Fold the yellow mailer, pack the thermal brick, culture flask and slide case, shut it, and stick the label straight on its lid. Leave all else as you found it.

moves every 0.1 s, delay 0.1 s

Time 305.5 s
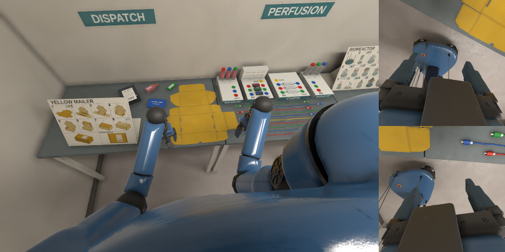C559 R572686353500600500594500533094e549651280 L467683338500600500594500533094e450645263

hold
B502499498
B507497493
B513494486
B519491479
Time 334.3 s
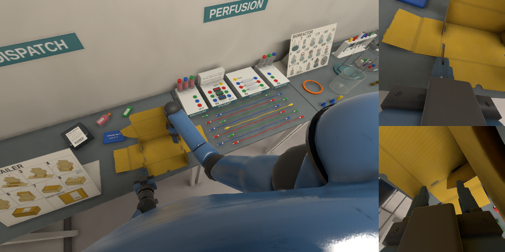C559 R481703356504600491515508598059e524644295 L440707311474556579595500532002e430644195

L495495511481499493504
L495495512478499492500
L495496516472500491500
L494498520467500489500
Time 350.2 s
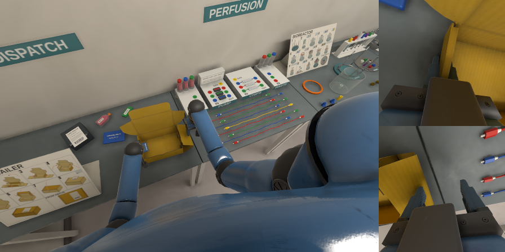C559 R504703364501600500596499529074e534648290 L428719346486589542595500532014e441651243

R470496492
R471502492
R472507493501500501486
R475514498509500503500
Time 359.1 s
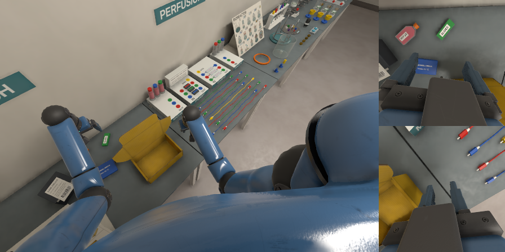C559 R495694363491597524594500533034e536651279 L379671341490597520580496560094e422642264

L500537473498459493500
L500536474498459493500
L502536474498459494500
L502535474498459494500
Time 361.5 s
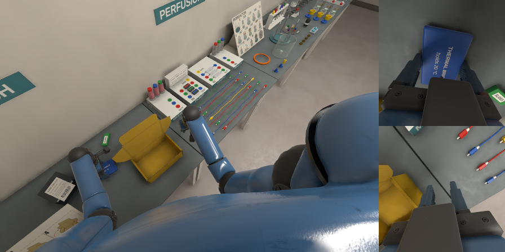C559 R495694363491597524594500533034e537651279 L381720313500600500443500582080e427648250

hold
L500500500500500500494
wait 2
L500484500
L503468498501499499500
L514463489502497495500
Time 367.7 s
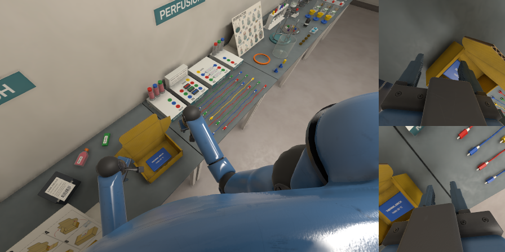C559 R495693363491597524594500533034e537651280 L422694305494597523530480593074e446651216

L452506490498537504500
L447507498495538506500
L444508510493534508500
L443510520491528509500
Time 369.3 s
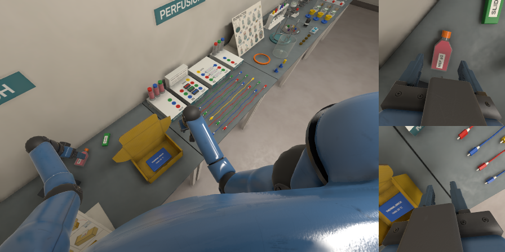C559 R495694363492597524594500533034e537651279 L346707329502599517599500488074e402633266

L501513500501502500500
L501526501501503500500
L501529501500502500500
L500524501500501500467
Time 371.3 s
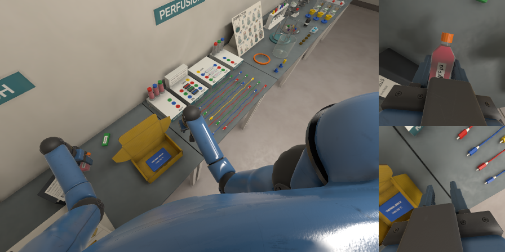C559 R495694363491597524594500533034e536651279 L366703316501600502598498519044e416644257

L554488472507488495500
L554489473508491496500
L555490474506494497500
L556491476503496498500
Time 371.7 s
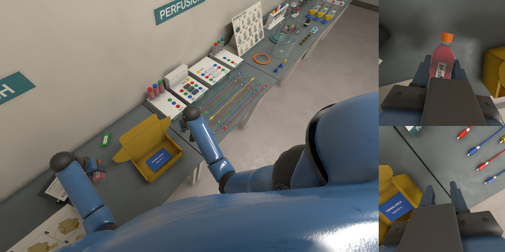C559 R495694363492597524594500533034e537651279 L390698304506599512593490535044e435651239

L558493481501497499500
L558495488500496500500
L558496501499492502500
L557496513500487503500
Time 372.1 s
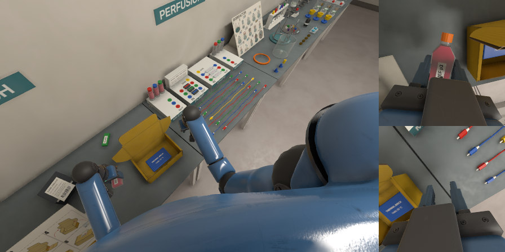C559 R495694363491597524594500533034e536651279 L414695297504599514591491541044e447652221

L553498525501484503500
L548499534501484504500
L545500540501486504500
L542501542501488504500
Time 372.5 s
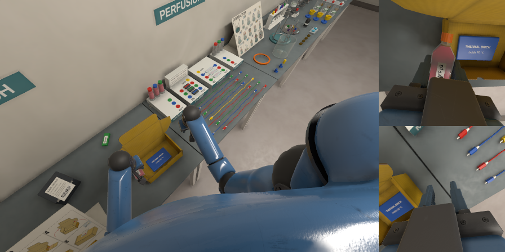C559 R495693363492597524594500533034e537651280 L437695309494599514580496560044e443652221

L533502536500492503500
L523501527500496502500
L512500514
L504499504
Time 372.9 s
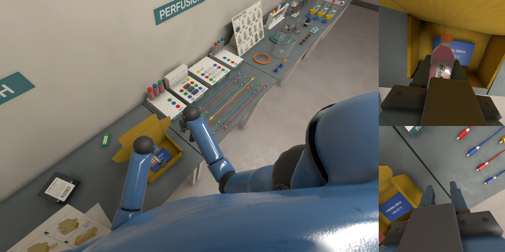C559 R495694363491597524594500533034e536651279 L449695322488598513573500568044e443652236

L501499500500500500500
hold
L500502500
L500513500
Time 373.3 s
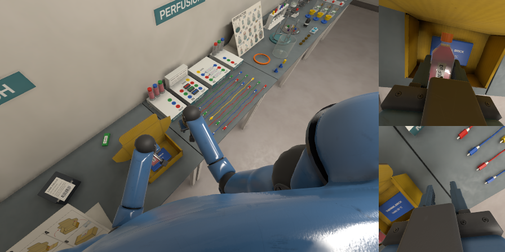C559 R495694363491597524594500533034e537651279 L450695323488598513573500568044e444652238

L499524500
L499531500500500500500
L499532499
L500526499
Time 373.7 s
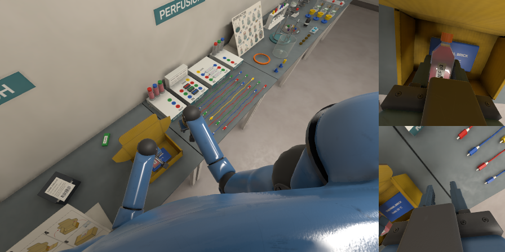C559 R495694363491597524594500533034e536651279 L449707323488598513573500568044e444652237

L500518500500500500500
L500513500
L500510500500500500512
L500506499
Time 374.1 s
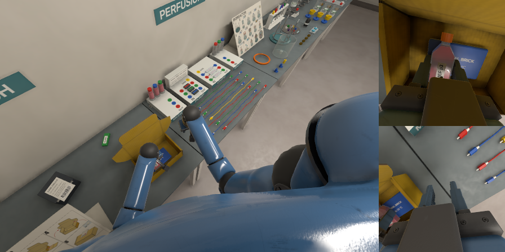C559 R495694363491597524594500533034e536651279 L449715323488598512573500568044e444652236

hold
hold
hold
hold
L500483500
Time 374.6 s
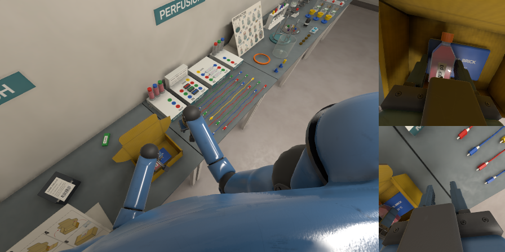C559 R495694363491597524594500533034e537651279 L449716322488598512573500568056e444652236

L499466500500501500506
L492456497501503501500
L481457492503507503500
L464470485505513505500
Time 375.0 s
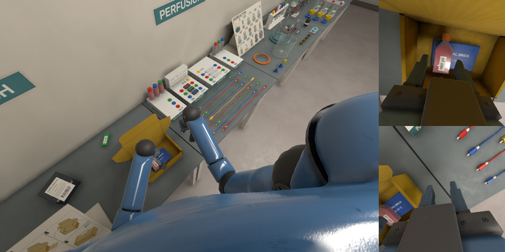C559 R495694363491597524594500533034e536651279 L447701322487598515575500566061e443652235

L451485479506518506500
L445494476506520505500
L444496476506520505500
L444498478506520505500
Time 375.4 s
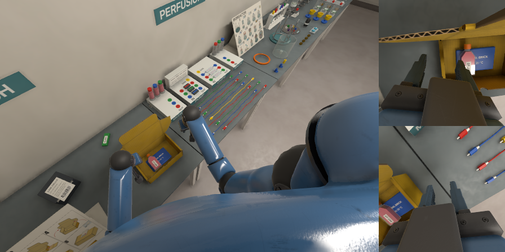C559 R495694363491597524594500533034e537651279 L426694313487595527590501543062e443652221

L444500482506520504500
L444502493507518502500
L445505507507516500500
L451508526506512499500
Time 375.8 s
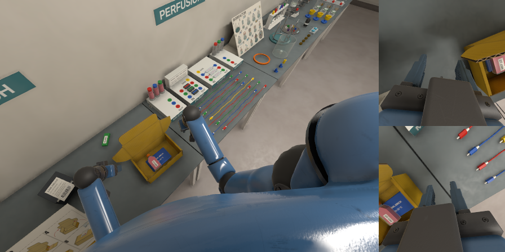C559 R495693363491597524594500533034e536651280 L401695308493592540599501516062e449651217

L458510541505508499500
L466511549503504500500
L472511553
L477512554500499502500
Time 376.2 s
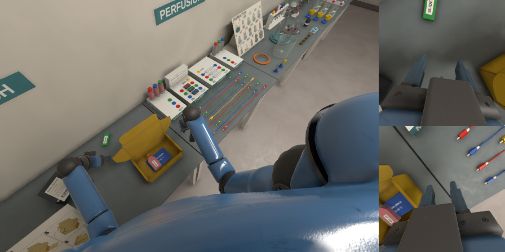C559 R495694363492597524594500533034e537651279 L385699326499589546600498505062e438652235

L478513554501499502500
L479513555502501501500
L480512553503502501500
L484510544503502501500
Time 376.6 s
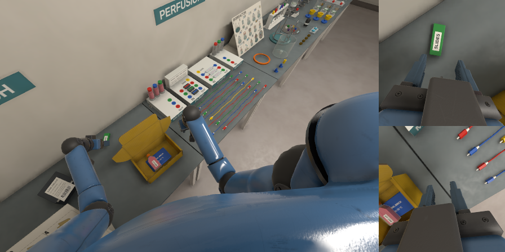C559 R495694363491597524594500533034e536651279 L375705350498588547600500504062e424646255

L489508531503502500500
L495504516
hold
L501499500500500500500
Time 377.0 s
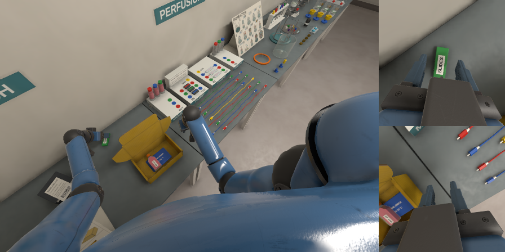C559 R495694363492597524594500533034e537651279 L371708361499587550600500502062e416639268

hold
hold
L501512500500498500500
L501523500500497500500
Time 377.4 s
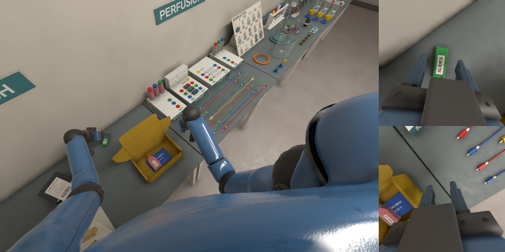C559 R495694363491597524594500533034e536651279 L371708362499587550600500502062e415639268

L501525499500498500500
L500519500500499500467
L501512500
L500505500
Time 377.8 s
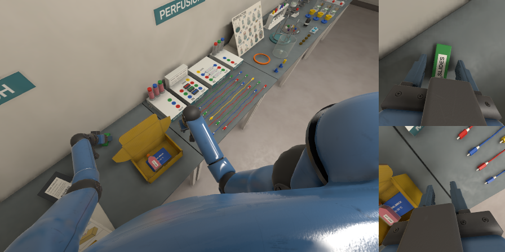C559 R495694363491597524594500533034e537651279 L371718361498587550600500505062e414637271

hold
hold
hold
hold
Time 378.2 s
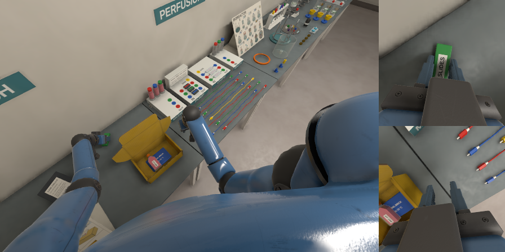C559 R495694363491597524594500533034e537651279 L371719361498587550600500505032e414636272

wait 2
L501484499500500500496
L502469496499499500500
L507467482492496498500
L514472464485492496500
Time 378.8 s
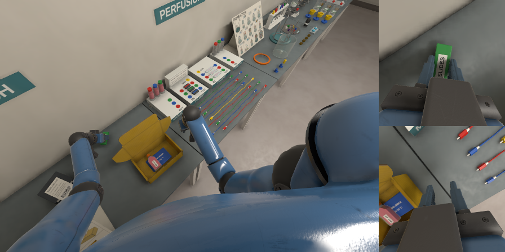C559 R495694363492597524594500533034e537651279 L372712361497587549600500506031e416639268

L518477451483489495500
L521480445483489495500
L522482443486492496500
L523483444490494497500
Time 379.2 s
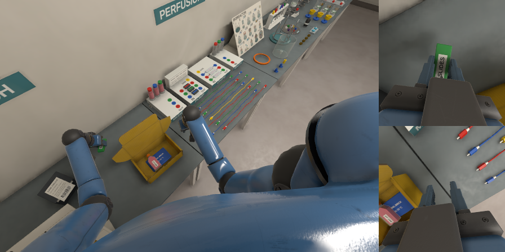C559 R495694363491597524594500533034e536651279 L379701341498596528598497520031e423645258

L526484446493495497500
L529484448495497498500
L535486451495498499500
L541489456494497499500
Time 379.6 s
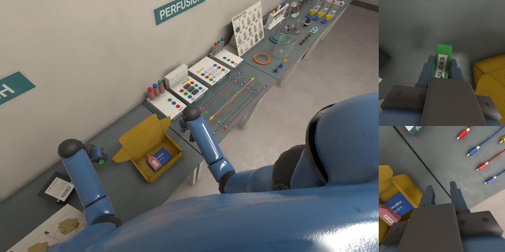C559 R495694363491597524594500533034e537651279 L390694318499599517596496528031e434651242

L548492466494497500500
L554495480495496501500
L556498499498495502500
L555501515500493503500
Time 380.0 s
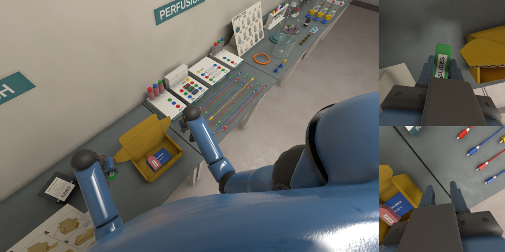C559 R495694363491597524594500533034e536651279 L410690303497600510595499533031e443652227

L552503527503492504500
L549505534506491505500
L548506538510489506500
L547506540512488507500
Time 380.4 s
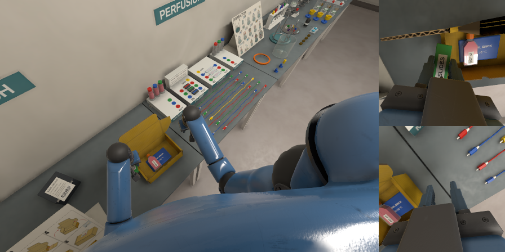C559 R495694363492597524594500533034e537651279 L433691313489599512590505544031e443652228

L546506540515487507500
L544506539517487508500
L536505532515488507500
L526503524512491505500
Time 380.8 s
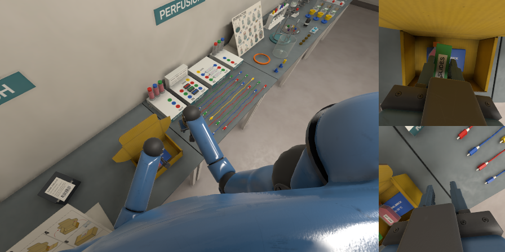C559 R495694363492597524594500533034e536651279 L452694330473592529579504562031e445652237

L514502513508495503500
L504501504503499501500
hold
hold
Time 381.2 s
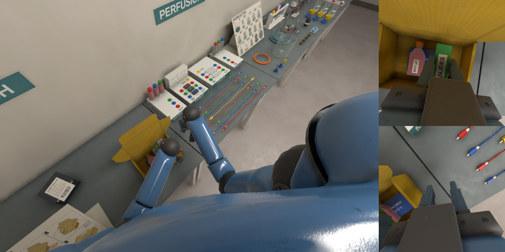C559 R495694363491597524594500533034e536651279 L459695336466586537573500568031e448651241

L500512500
L501525500
L500531500
L500531500
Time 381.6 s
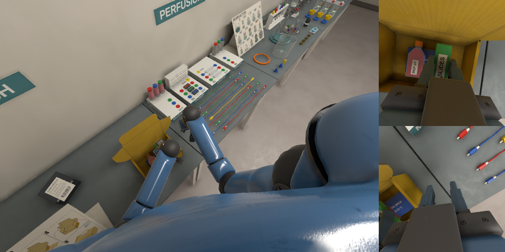C559 R495694363491597524594500533034e536651279 L459700336466587536573500568031e448651241

L500526500
L500518500
L500513500
L500510499500500500513
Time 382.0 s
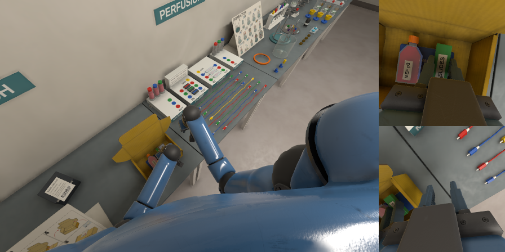C559 R495694363491597524594500533034e537651279 L459712336466586537573500568031e448651242

L501506499
hold
L500500500
hold
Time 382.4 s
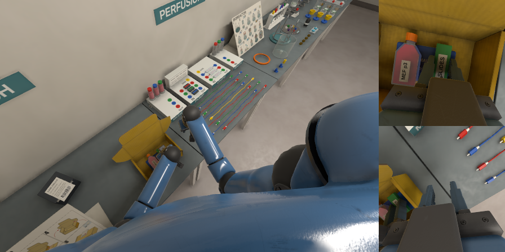C559 R495694363491597524594500533034e536651279 L459715336466586537573500568035e448651242

hold
hold
hold
L500487500
L500474500
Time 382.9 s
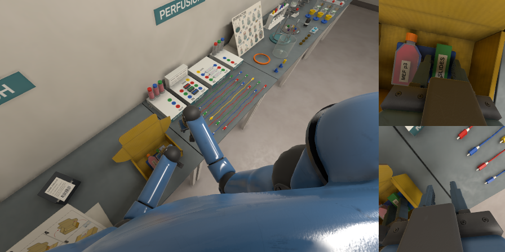C559 R495694363491597524594500533034e536651279 L459714336466587537573500568044e448651242

L499462499
L497457496499501499460
L494464488492510494460
L490475481485520490460
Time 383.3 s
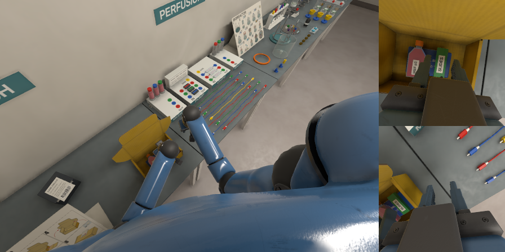C559 R495694363491597524594500533034e536651279 L458697335469588536575500566044e447651240

L489483480484521490500
L491489483487516492464
L495495490493509496500
L498499497498503499500
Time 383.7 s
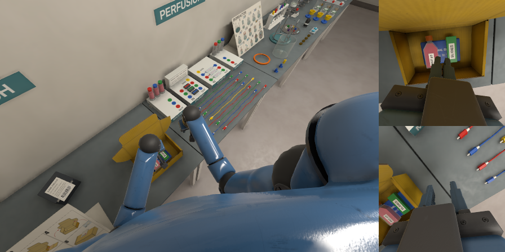C559 R495694363491597524594500533034e537651279 L454691327489597523590500543001e445652238

L500500500
hold
hold
hold
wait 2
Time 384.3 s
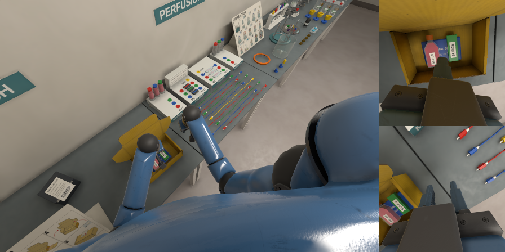C559 R495694363491597524594500533034e537651279 L454691327490597522591500542000e444652238

B498495504
B495488512
B492479520
B489471527
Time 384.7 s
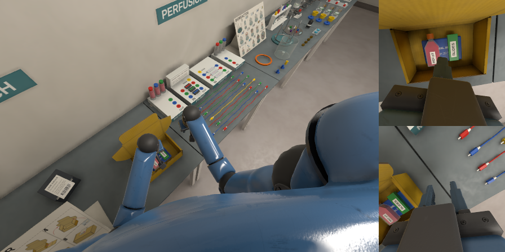C559 R496694363492597524594500533034e537651279 L455691327490597522591500542000e445652238

B486464533
B485459538
B484457541
B484456542
